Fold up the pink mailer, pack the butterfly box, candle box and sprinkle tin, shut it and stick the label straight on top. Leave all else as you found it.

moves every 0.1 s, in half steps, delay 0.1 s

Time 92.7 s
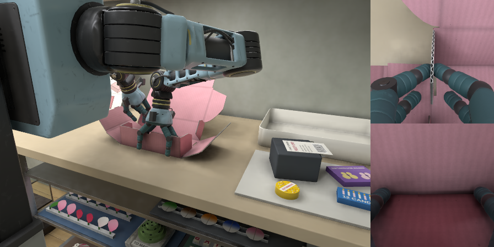C519 R473590438489597477589500455094t519445631i519555631m481555631r481445631e528512398 L453578485520590539589500455000t520506631i519494631m481479631r481522631e369507474

L482518466474500513500
Rt501500500r500499500 L483520468476500514500
Rm500501500 L485520472479500512500
L488520479481500510500
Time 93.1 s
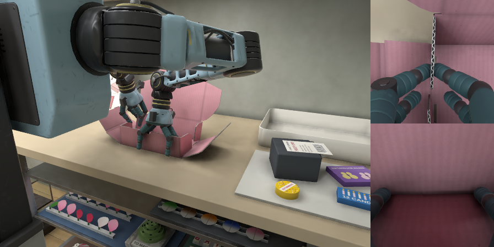C519 R473590438488597477589500455094t519445631i519555631m481554630r481445631e528512398 L450580479514595527589500454000t520506631i519494631m481479631r481522631e369508474

Ri500497501m500501501 L492514485
L495510491491500505500
hold
hold
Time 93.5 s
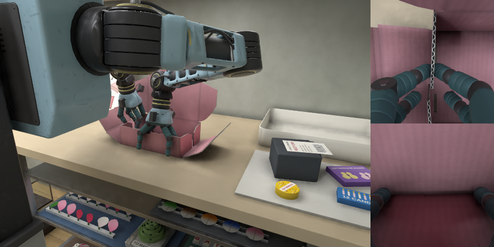C519 R473590438488597477590500455094t519445631i519555631m481556631r481444631e528512398 L448582477510597520589500454000t520506631i519494631m481479631r481522631e369509474

Rr500501500
Rm500499500
Lm500510499r500491500
Lm500512497r500487497
Lm500512497r500487497
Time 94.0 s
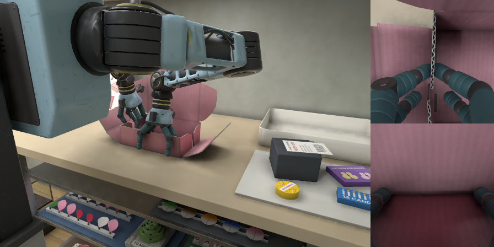C519 R473590438488597477590500455094t519445631i519555631m481556631r481445631e528512398 L448582476510598520589500454000t520506631i519494631m481479631r481522631e369509474

Lm500512496r500487496
Lm500511497r500489497
Lm500510497r500490496
Lm500511496r500489495
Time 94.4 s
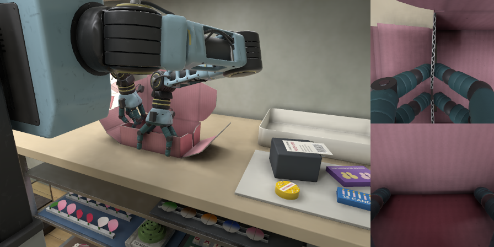C519 R473590438488597477590500455094t519445631i519555631m481555631r481445631e528512398 L448582476510598520589500454000t520506631i519494631m481493628r481508629e369509474

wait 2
Lm500512495
Lm500514493
hold
Ri500496502
Rr500499500
R500510498
R500500498500502502500 L498506498
R500484500502502500500 L498508498
R502454502508502497500
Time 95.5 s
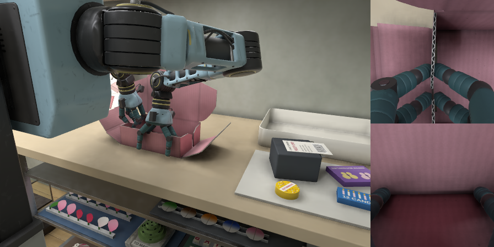C519 R473590438489597477590500455094t519445631i519555632m481555631r481445631e528512398 L448582476510598519589500454000t520506631i519494631m481494628r481508629e369509474

R500420502515500494500t499500500i500498500
R500396502519500490500i500502499
R500390500521500490500r500501500
R500406500519500490500i500503499e510446485
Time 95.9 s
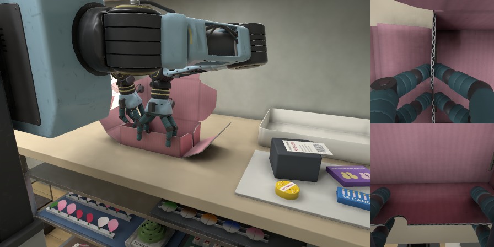C519 R473580439492598484589500455091t519445631i519552632m481555631r481444631e530507396 L448582476510598520589500454000t519506631i519494631m481494628r481508629e369509474

R500430500515500492500e507456487
R500460500
hold
hold
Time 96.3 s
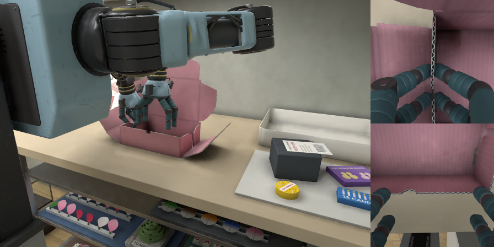C519 R473567439496600494589500455094t518445631i519555631m481555631r481445631e532499393 L448582476510598520589500454000t519506631i519494631m481494628r481508629e369509474

hold
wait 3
R498502498
hold
hold
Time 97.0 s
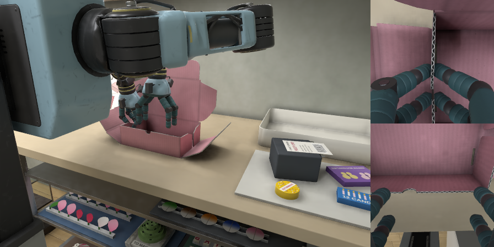C519 R474566439497600494589500455094t518445631i519555631m481555631r481445631e532498393 L448582476510598519589500454000t519506631i519494631m481494628r481508629e369509474

hold
R514496498504500502500t500506500i500495500m500494500r500506500
R537492494507500507500t500512500i500489500m500488500r500512500
R572484490513500511500t500512500i500489500m500488500r500512500
R602478485519498514500t500512500i500489500m500489500r500512500 L498508498
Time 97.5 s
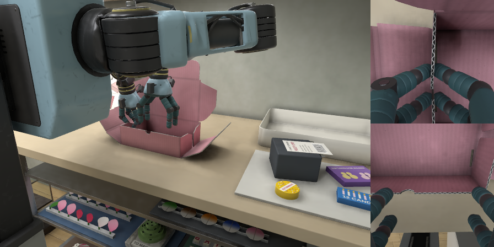C519 R476566439496600495589502455085t518450631i519551631m481550631r481450631e534499390 L448582476510598519589500454000t519506631i519494631m481494628r481508629e369509474

R623474483522498517500t500512500i500489500m500489500r500512500
R633472482524500519500t500512500i500489500m500488500r500512500
R633472482524500519500t500512500i500489500m500488500r500512500
R633472482524500519500t500505500i500488500m500489500r500510500
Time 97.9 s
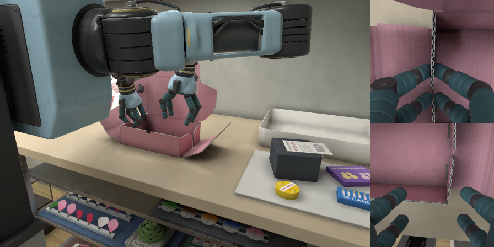C519 R494562437486599507589516457056t518466631i519538632m481537631r481464631e543501369 L448582476510598520589500454000t519506631i519494631m481494628r481508629e369509474

R633474482524500519500t500505500i500495500m500495500r500505500
R631480482524498523500i500494500m500496500r500504500
R623502477525498533500t500505499i500494499m500494499r500506499
R610526472527496543500t500501500i500498500m500499500r500501500
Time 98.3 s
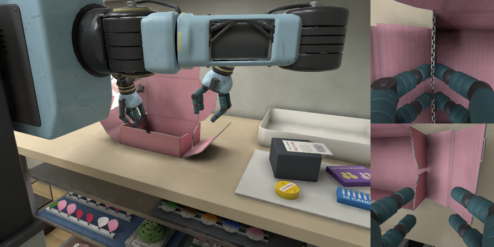C519 R517557434473594521586533460040t518473631i519529632m481528631r481472631e544503347 L448582476510598520589500454000t519506631i519494631m481494628r481508629e369509474

R592554468531496550500i500499500m500499500
R572570470529496549500r500499500
R544580481524496539500
R519578492517498528500
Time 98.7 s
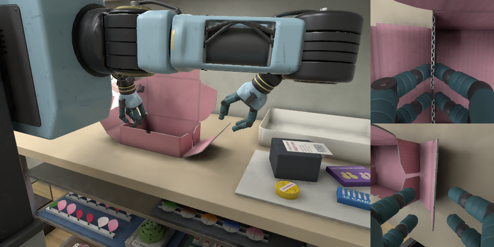C519 R533564430448578534573561470036t518474631i519526631m481526631r481474631e543507338 L448582476510598520589500454000t519506631i519494631m481494628r481508629e369509474

R500564500510498515500
R492546503507500511500
R481522508507498511500e504504519 L496508500
R468504515508498515500
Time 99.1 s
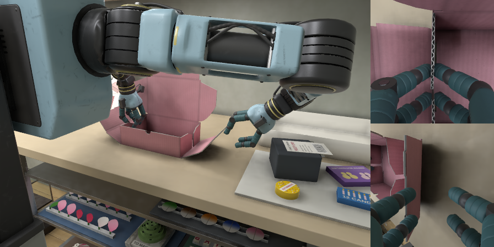C519 R535575429438568539564573476036t518474631i519526631m481526631r481474631e543510341 L448582476510598520589500454000t519506631i519494631m481494628r481508629e369509474

R457488522510498517500
R447482524510498521500
R438484529512496523500
R432494533513496526500
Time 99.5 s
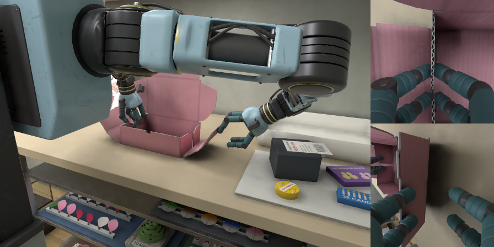C519 R529575432431559542557580481036t518474631i519526631m481526631r481474631e543510344 L448582476510598520589500454000t519506631i519494631m481494628r481508629e369509474

R428512536513496526500
R426526536512498523500
R432528531
R443520526
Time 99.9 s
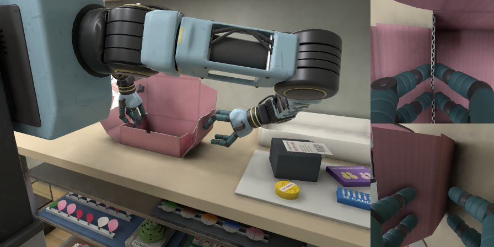C519 R518576438422545544545589488036t518474631i519526631m481526631r481474631e544514349 L448582476510598520589500454000t519506631i519494631m481494628r481508629e369509474

R451504521500500498500
R458492520499502494500
R458486520497502492500
R460486520497502492500
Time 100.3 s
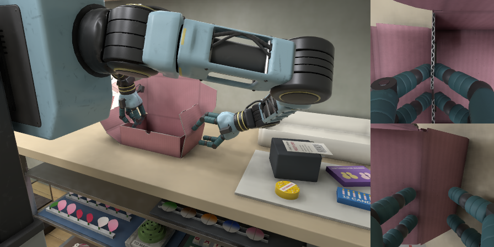C519 R510578442421543544543590489036t518474631i519526631m481526631r481474631e544516352 L448582476510598520589500454000t519506631i519494631m481494628r481508629e369509474

R464490516497502492500
R468496515495502489500r500499501
R475504511488502479500r500498501e503478512
R477512510482504466500r500497501
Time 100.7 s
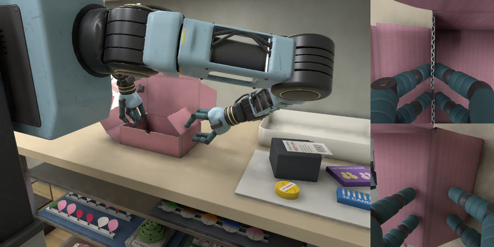C519 R504576445424548544547587487036t518474631i519526631m481526631r481476630e544515353 L448582476510598520589500454000t519506631i519494631m481494628r481508629e369509474

R481516506477504455500
R483520506477506451500r500498501
R485524504477506451500
R487528505477506453500r500501501
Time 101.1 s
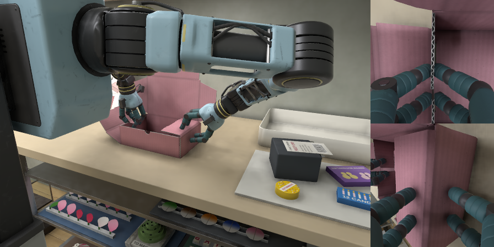C519 R501578446437567539564573476036t518474631i519526631m481526631r481472631e544509356 L448582476510598520589500454000t519506631i519494631m481494628r481508629e369509474

R490528503477506455500
R490528503479506455500r500504500
R492526501479506455500r500505500
R492522501479504455500r500505500e484472569
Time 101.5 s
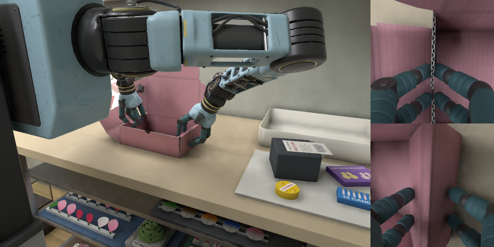C519 R500583447458586530579551466037t518473631i519526631m481526631r481470632e544504364 L448582476510598520589500454000t519506631i519494631m481494628r481508629e369509474

R494518501477506453500r500505500e480474574
R494514503479506455500r500505499e473476580
R496510502486504466500r500505499
Rr500505499
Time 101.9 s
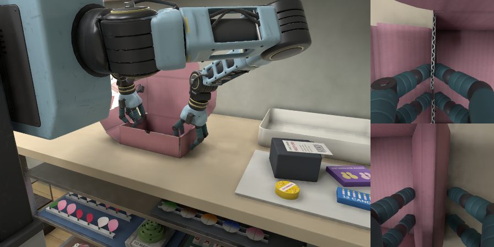C519 R499587447483596520588524459037t518473631i519526631m481526631r481472632e541499376 L448582476510598519589500454000t519506631i519494631m481494628r481508629e369509474

Rr500505499
hold
hold
Rr500504499
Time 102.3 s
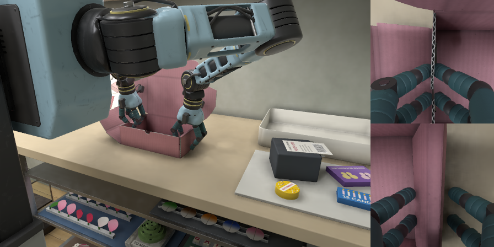C519 R499587447490598517589516458036t518474631i519526631m481526631r481474631e539498380 L448582476510598519589500454000t519506631i519494631m481494628r481508629e369509474

R498500500498500498500t500505500i500494500m500495500r500503499
R500496500492502485500r500501500
R500492498485504472500t500506500i500494500m500495500
R502494496487504472500t500500499i500494500m500495500
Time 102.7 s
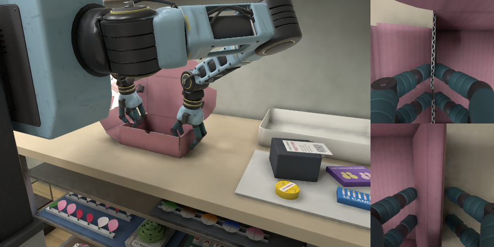C519 R499587447492598516589514457030t518476632i519523631m481523631r481474631e539497381 L448582476510598520589500454000t519506631i519494631m481494628r481508629e369509474

R504496496i500494500m500495500
R507502495i500494500m500495500r500501500
R507504495i500494500m500495500
R505506494t501500500i500494500m500495500
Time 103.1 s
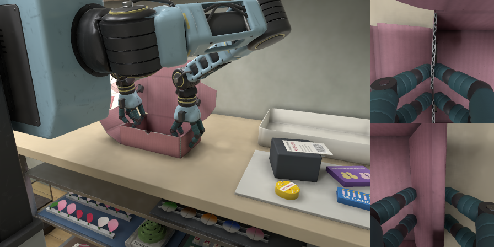C519 R500587446504599510589501455025t518475631i519516632m481517631r481473632e536495386 L448582476510598519589500454000t519506631i519494631m481494628r481508629e369509474

R502506496i500494500m500495500e502512498
R500506498i500494499m500495500e504516496
Ri500499499m500495500e504520496
R500506498t499501500i500497499m500499499r500502499
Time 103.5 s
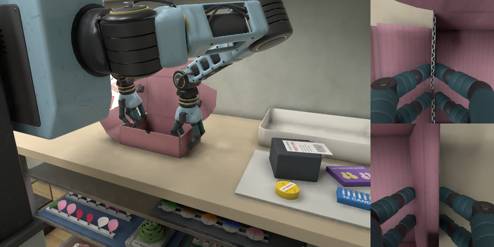C519 R500587446504599510589501455021t519474631i519512632m481512631r481473632e536496385 L448582476510598519589500454000t519506631i519494631m481494628r481508629e369509474

R500508500t499510497i500484492m500486493r500517495
R500508500t499521493i500470483m500473484r500532487
R500510500t500528488i500462472m500464474r500542478
R500510498i500462473r500541479
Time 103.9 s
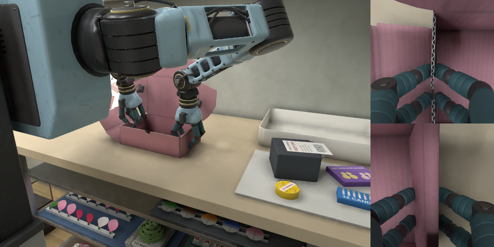C519 R501588446504599510589501455018t518476630i519510631m481510630r481474631e537498385 L448582476510598519589500454000t519506631i519494631m481494628r481508629e369509474

R498510500t500522491r500535482
R496506502t500518492i500468476m500470478r500530484
hold
hold
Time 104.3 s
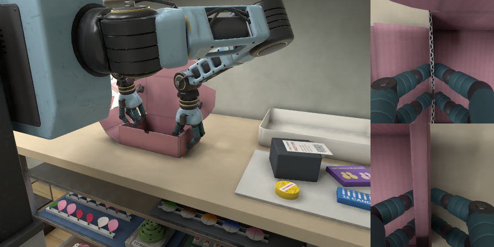C519 R501589446505599510589501455003t519484628i519503628m481503627r481484628e537498385 L448582476510598520589500454000t520506631i519494631m481494628r481508629e369509474

Rt500510496i500481489m500482490r500518493
Rt500501499i500498499m500498499r500502499
Rt500498500i500502500m500502500r500498500
Rt500496500i500504500m500504500r500496500
Rt500490502i500514501m500515501r500490501
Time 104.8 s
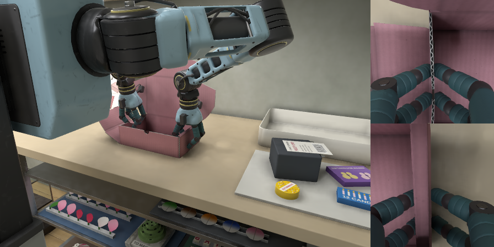C519 R501589446505599510589500455005t519483628i519505629m481505628r481483628e537498385 L448582476510598520589500455000t520506631i519494631m481494628r481508629e369509474

Rt500487503i500523501m500523502r500486502
Rt500492502r500492502
Rt500498501i500512501m500512501r500497501
Rt500501501m500504501
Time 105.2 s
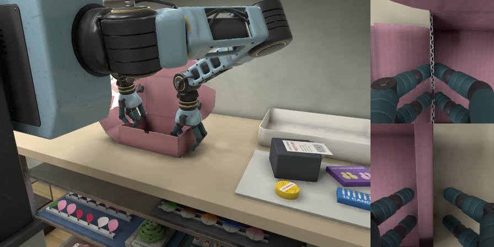C519 R501590446504599510589501455036t519471630i519524630m481524630r481472630e537499385 L448582476510598519589500454000t520506631i519494631m481494628r481508629e369509474

Rr500501501
Rr500500501
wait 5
R498488500
R494464501502500504500
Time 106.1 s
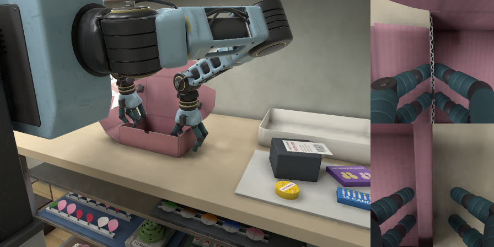C519 R501590446504599510589501455040t519472631i519528631m481528631r481472631e537498385 L448582476510598519589500454000t520506631i519494631m481494628r481508629e369509474

R494438501505498509500
R496424502508498515500
R502424496508498519500
R511434487505498525500
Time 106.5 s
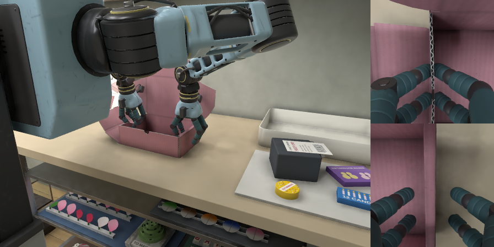C519 R500583446501599512590504456040t519472631i519528631m481528631r481472631e538496381 L448582476510598519589500454000t520506631i519494631m481494628r481508629e369509474

R522452480501498524500
R531472475498498522500
R529490477496498516500
R518498484
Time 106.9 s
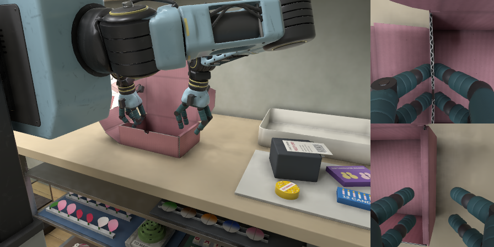C519 R503572444487598514588518457040t519472631i519528631m481528631r481472631e542496370 L448582476510598519589500454000t520506631i519494631m481494628r481508629e369509474

R507500493498500504500
R500500498
hold
hold
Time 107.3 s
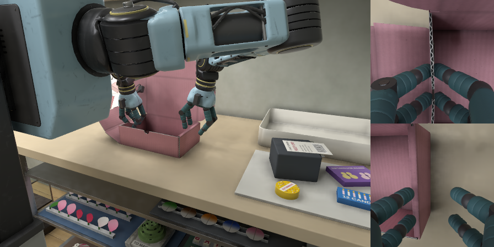C519 R505572442483598513588521457040t519472631i519528631m481528631r481472631e543497367 L448582476510598519589500454000t520506631i519494631m481494628r481508629e369509474

R496504498
R494510495
R494514495500502500500
R496516498
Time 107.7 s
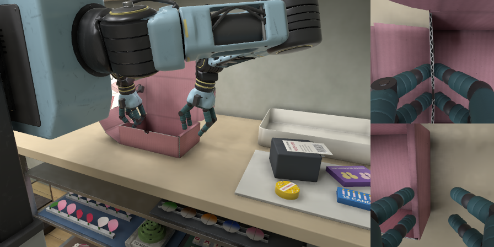C519 R505573441483598513588521457040t519472631i519528631m481528631r481472631e543497367 L448582476510598519589500454000t520506631i519494631m481494628r481508629e369509474

R498520500
R500524500
R500526500
R500530498
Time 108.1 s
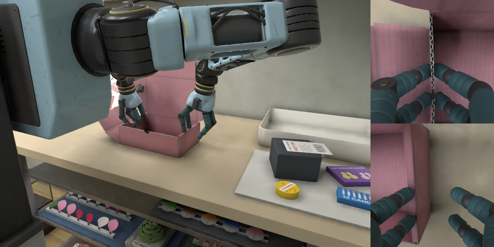C519 R505575441482597513587522456040t519472631i519528631m481528631r481471631e543498367 L448582476510598520589500454000t520506631i519494631m481494628r481508629e369509474

R500532500
R500532498
hold
R502526498r500502502
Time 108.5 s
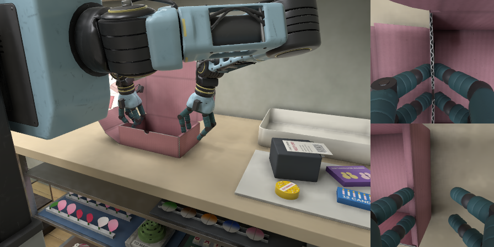C519 R504576441481597515587524457040t519472631i519528631m481528631r481471630e543499367 L448582476510598520589500455000t520506631i519494631m481494628r481508629e369509474

R502516498t500502500i500496500m500496499r500503501
R500502498t500506499i500491498m500491498r500508500
R500490498t500507499i500490498m500489498r500510500e497486508
R500480500m500493498
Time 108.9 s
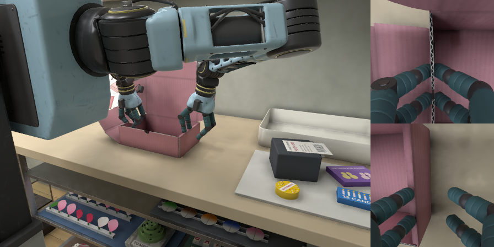C519 R504576441481597514587524456034t519473630i519523630m481523630r481472630e543499367 L448582476510598519589500454000t519506631i519494631m481494628r481508629e369509474

R500480498t500502500i500499500m500499500r500506500
Rt500502501i500500501m500500501r500503500
Rt500494501i500509502m500510502r500494501
Rt500495501r500493501
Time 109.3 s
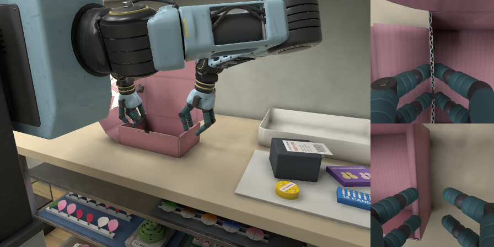C519 R505573441482598513587522456026t519477631i519520630m481519630r481479630e543497367 L448582476510598519589500454000t519506631i519494631m481494628r481508629e369509474

hold
hold
R500498500t500505500i500495500m500495500r500504500 Lt500488494i500521488m500503498r500494497
R498494504500498498500i500495500m500495500 Lt500501500i500501500m500501500r500501500
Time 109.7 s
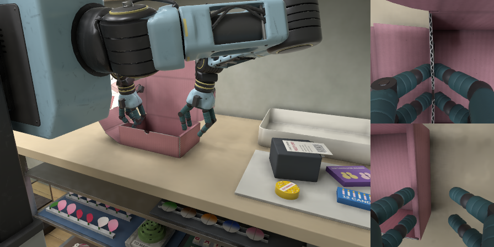C519 R505573441483598513587521456039t519472631i519527631m481528631r481472631e543497367 L448582476510598519589500454000t519506631i519494631m481494628r481508629e369509474

R485490512498500484500t500505500i500495500 Lt500502500i500498500m500498500r500502500
R469486523495500469500t500505500i500495500m500495500r500504500 Lt500504500i500496500m500496500r500504500
R463488528494502463500r500504500 Lt500511500i500487500m500488501r500511501
R465492524496502467500t500503499i500495499m500495499r500504499 Lt499520500i500479499m500480502r500519502
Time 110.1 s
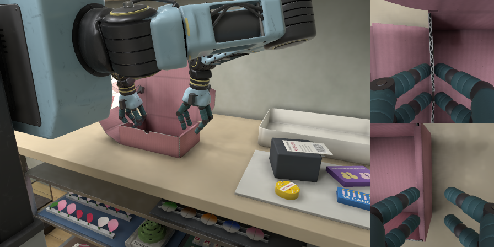C519 R503572443490599512589514456027t519478631i519522631m481522631r481477631e541495371 L448583476509598519589500455002t520509631i519491631m481492629r481511629e369509474

R476502514498502480500t500508497i500488496m500488496r500512496 Lt499515500i500484500m500486502r500514502
R488516503t500502499i500497499m500498499r500502499 L498496498t499508500i500491500m500491501r500507501
R498536498t500504499i500494498m500494498r500506498 L500482496t500501500i500498500
R502552496t500496502i500506502m500505502r500496502 L500462498
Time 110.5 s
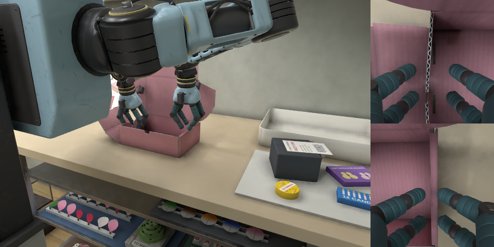C519 R499572446505599510589500455012t519485629i519513629m481514629r481485629e538492381 L448583477509598518589500454036t519526631i519474631m481476631r481526631e369509474

R502560498e494520519 L498428500
R500562498 L490404503498500498500
R498554498 L460402514489502489500
R496544498 L427414524480504480500
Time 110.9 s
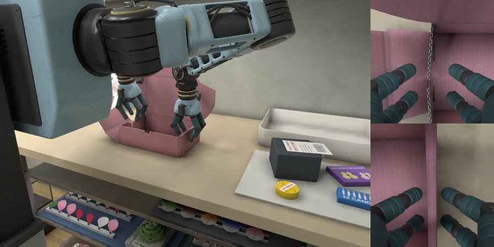C519 R500583446504599509589500455021t519481631i519518631m481518631r481482630e537495384 L447571477510598518589499454036t519526631i519474631m481475631r481526631e367505474

R498526498 L393432539471506469500e341494465
L372448546466508462500e327506443
L366470550463508456500e331518425
R498500498 L370496548461510449500e356528416
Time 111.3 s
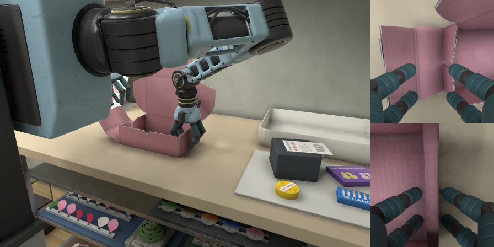C519 R500587446504599510589500455022t519481631i519519631m481519631r481481631e537497385 L433561482525597504586480453036t519526631i519474631m481475631r481526631e344503469

L386530548462508442500
L406560546465508438500
L438582533473504449500
L468586519482502462500
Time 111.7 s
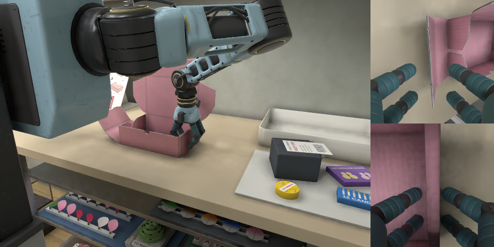C519 R499587446504599510589500455022t519481631i519519631m481519631r481481631e537497385 L414563489554582481571444457036t519526631i519474631m481475631r481526631e323508455

L491574505490502477500
L500554498495502487500
L503530494499500494500
hold
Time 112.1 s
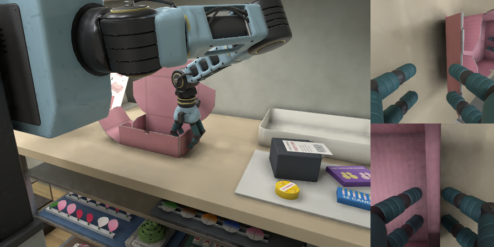C519 R499587446504599510589500455022t519481631i519519631m481519631r481481631e537497385 L411576492567569474559429462036t519526631i519474631m481475631r481526631e322513454

L500504496
hold
hold
hold
hold
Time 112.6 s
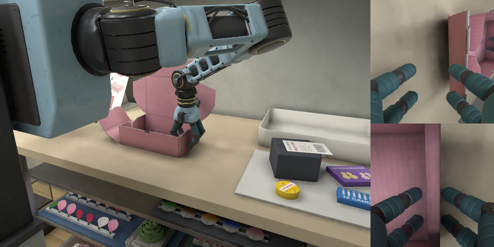C519 R499587446504599510589500455022t519481631i519519631m481519631r481481631e537497385 L411578491568568474558428462036t519526631i519474631m481475631r481526631e322514454

hold
R502498496 L500496496
hold
L502496496
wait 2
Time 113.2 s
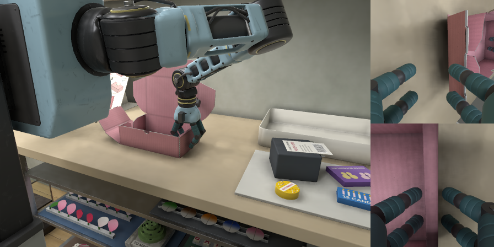C519 R500587446504599510589500455022t519481631i519519631m481519631r481481631e537497385 L411577491568569474558428462036t519526631i519474631m481475631r481526631e322513454

L500498496
hold
Rt500505500i500496500m500496500r500504500 L507496495498500496500
R500500500 L521494490495502489500
Rt500505500i500496500m500496500 L536488482492502483500
Rt500505500i500496500m500496500r500504500 L547482477490504479500
